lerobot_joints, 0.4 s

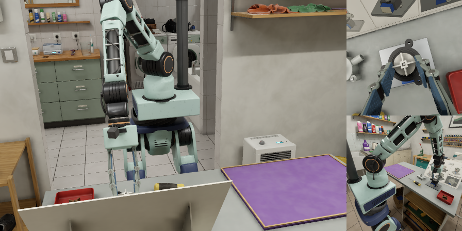R joints 44 41 26 104 -19 19 -10, 581 -206 105, 38 0 -93, 0 -100 0, 46. Torso joints 400. Base. Camera 1452 -251 636, -92 20 -34, 22 97 -2
{"j1.pos": 44.4, "j2.pos": 40.5, "j3.pos": 25.5, "j4.pos": 104.1, "j5.pos": -19.3, "j6.pos": 19.1, "j7.pos": -9.9, "grip.pos": 33, "t1.pos": 399.7, "forward.pos": 0.0, "left.pos": 0.0, "turn_left.pos": 0.0}

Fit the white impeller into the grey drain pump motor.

{"j1.pos": 44.5, "j2.pos": 40.5, "j3.pos": 25.5, "j4.pos": 104.4, "j5.pos": -19.3, "j6.pos": 18.8, "j7.pos": -9.9, "grip.pos": 44, "t1.pos": 399.7, "forward.pos": -0.1, "left.pos": 0.0, "turn_left.pos": 0.0}
